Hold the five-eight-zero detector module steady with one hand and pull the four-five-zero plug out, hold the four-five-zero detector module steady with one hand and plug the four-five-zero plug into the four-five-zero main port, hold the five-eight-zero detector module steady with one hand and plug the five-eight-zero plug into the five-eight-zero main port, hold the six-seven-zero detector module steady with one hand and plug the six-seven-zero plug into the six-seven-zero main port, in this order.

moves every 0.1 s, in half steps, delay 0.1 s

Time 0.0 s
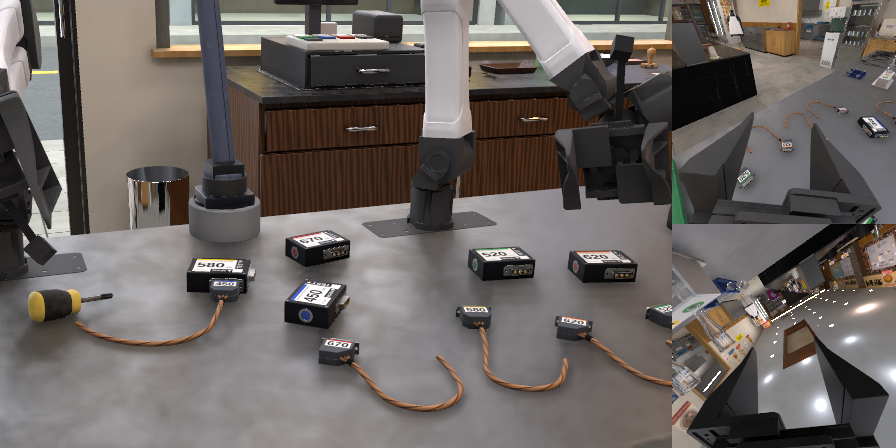C519 R430566412540517410590475535075 L573551469467518407413531538075

hold
R502492501 L495502496500502496500
R503478499 L488508493498508488500
R506462502501498498500 L474516485498516475500
R512450507504496495500 L459522478494526463500
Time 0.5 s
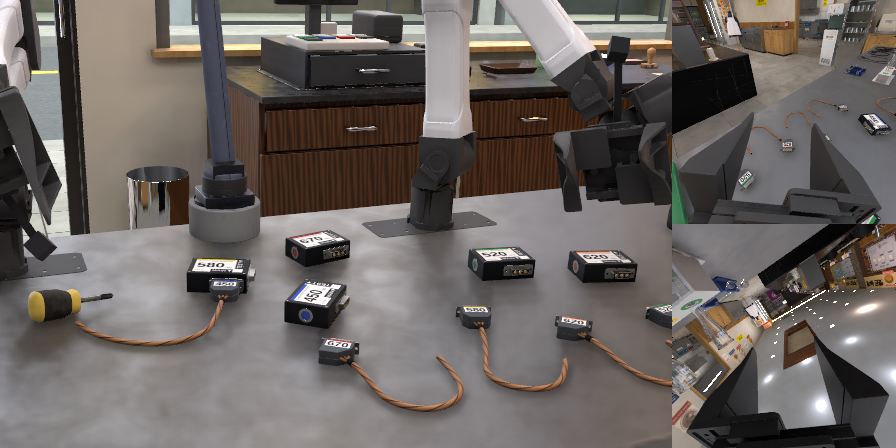C519 R431563412540518410590474535075 L571553468464520409417537541075

R520454524517492492500 L444528474491534450500
R531470544533486490500 L435532474485540444500
R542496570550484489500 L428538476482546440500
R550520591565482491500 L427540478480548439500
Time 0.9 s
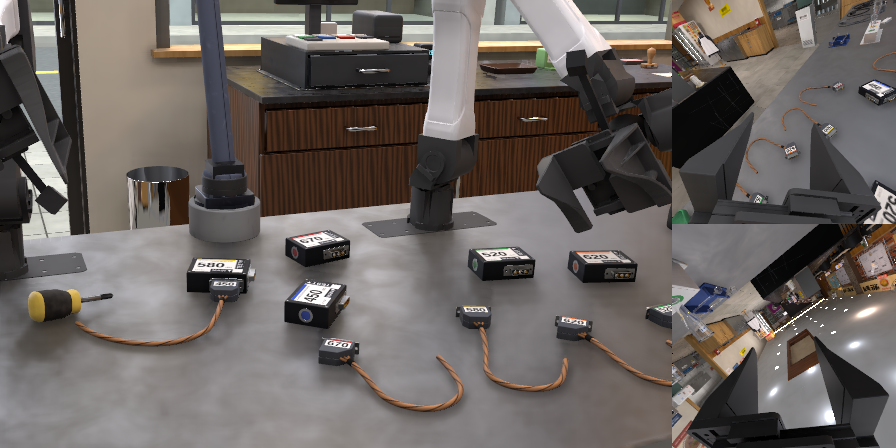C519 R436558420548532419585462535075 L560558463450527417447566553075

R558532609574482495500 L426540479479550441500
R558540614576486504500 L426540484476552444500
R559542621574492514500 L429542487474556448500
R559542623570496523500 L430542490472556449500
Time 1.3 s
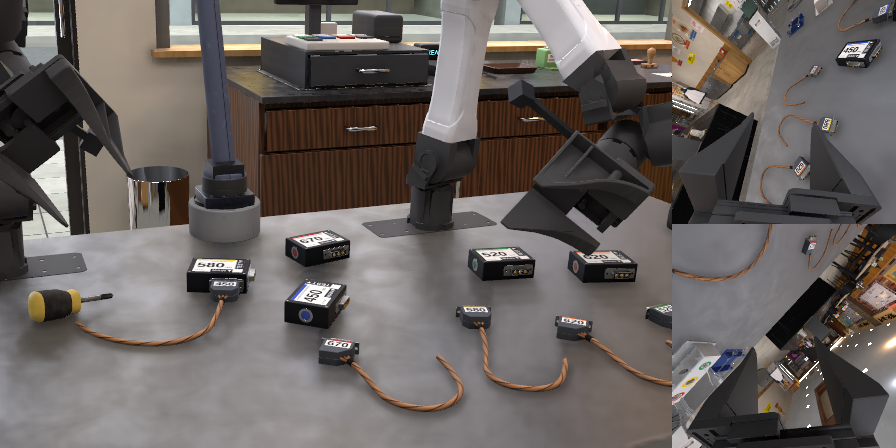C519 R448566442555566449583448521075 L546566460437536432494586551075

R558542620562498533500 L433540493470556453500
R558544620554502542500 L434540496468558454500
R558546620542504550500 L436542497468560458500
R555548617531506555500 L438542498467560460500
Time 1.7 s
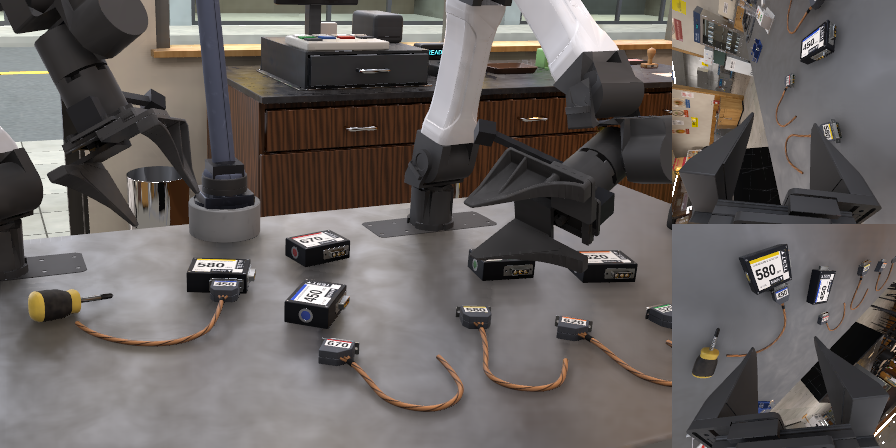C519 R458573465535591479593465505075 L534573458427544448536590526075

R550546606517506553500 L445538501471554466500
R542542594507504544500 L458530502476546475500
R532532577500502535500 L471520503485532485500
R521524552499502523500 L481514503493520491500
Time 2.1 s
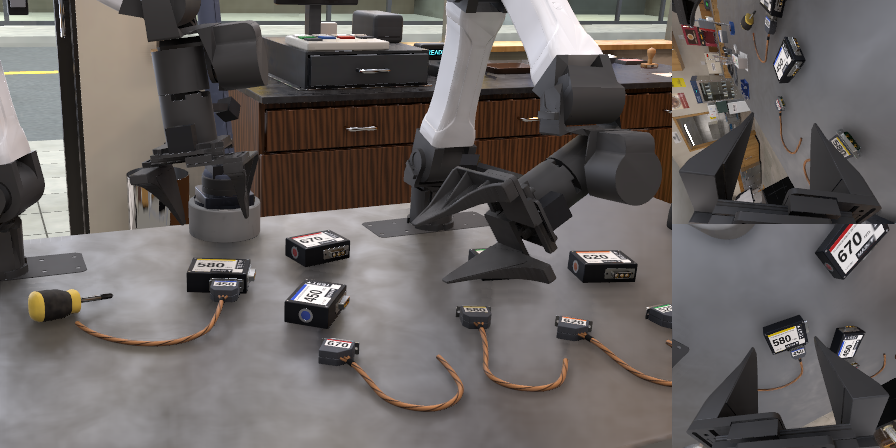C519 R467581482506599486600494501075 L525579457422550463555583496075

R513514530498502514500 L490508504498510495500
hold
hold
hold
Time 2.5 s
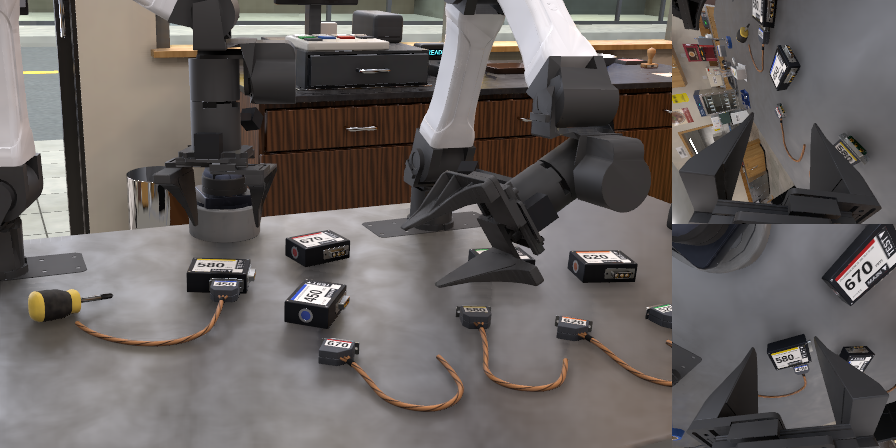C519 R468583486499599485600501500075 L524580458421551465556582492075

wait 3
R501504487499498502500
R498510475498494504500
R497514466496492505500
R496516464496490505500
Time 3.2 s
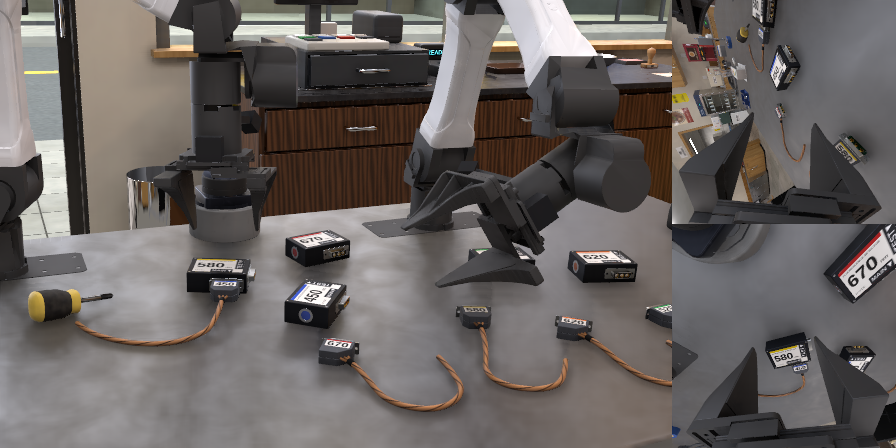C519 R468584483498599484600502503075 L524580458421551465556582492075

R494516467498490506500
R494516473498492506500
R496512483
hold
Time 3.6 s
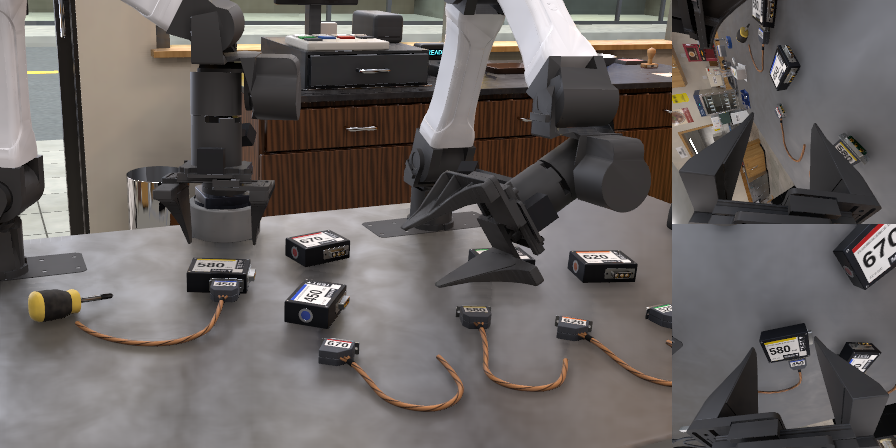C519 R467586478496598483600505508075 L524580458421551466556582492075

hold
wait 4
R498508499499498491500
R497516503502498481500
R497522503501500483500
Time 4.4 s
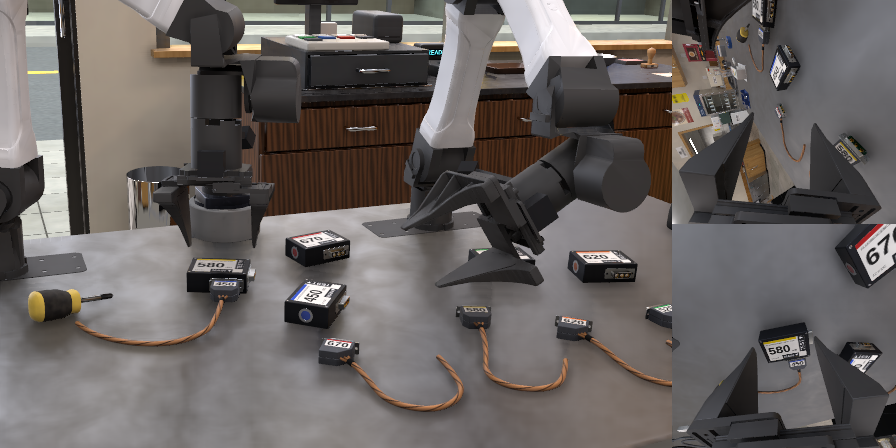C519 R467587478500599483600502509075 L524580458421551466556582492075

R499524502
R505516498
R506508501499500502500
R504508502499500508500
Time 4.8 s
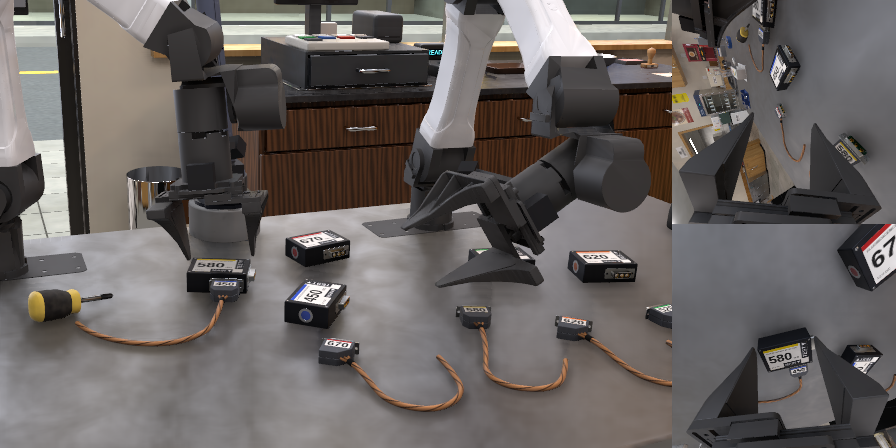C519 R468591478506598483600496509075 L524580458421551466556582492075

R502510501499500513500
R502510501501500513500
R502508501502500512500
R502504501499500508500
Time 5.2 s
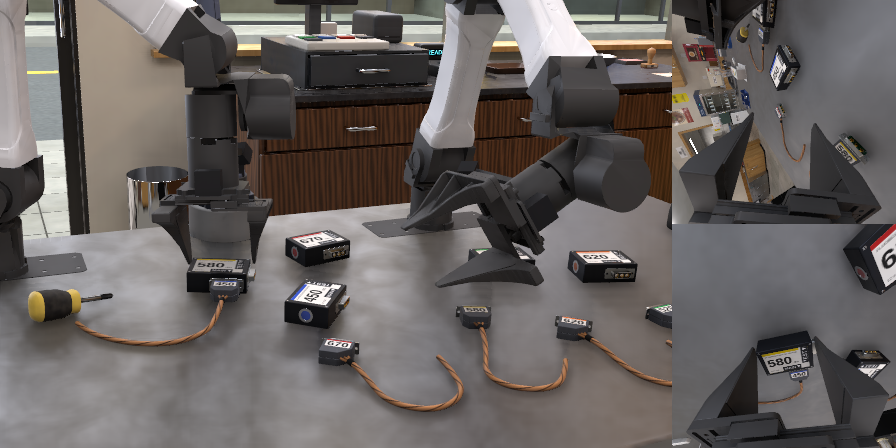C519 R468593478498599483600503509075 L524580458421551466556582492075

hold
hold
R502500501500500500460
R502500501500500500460
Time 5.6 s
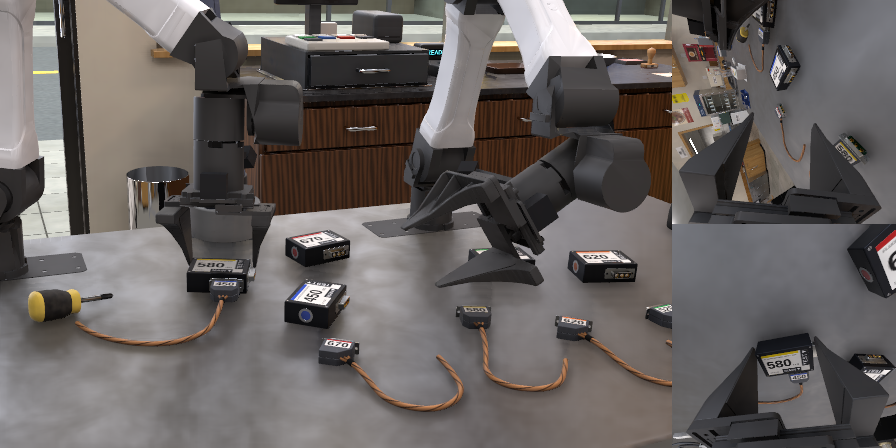C519 R468593478496598482599506509075 L524580458421551466556582492075

R503500499500500500460
R503500499500500500490
R502500501500500500490
R502500501500500500490
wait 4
R494498498501492498500
R484496496503484499500
R470494494503470499500 L500502500
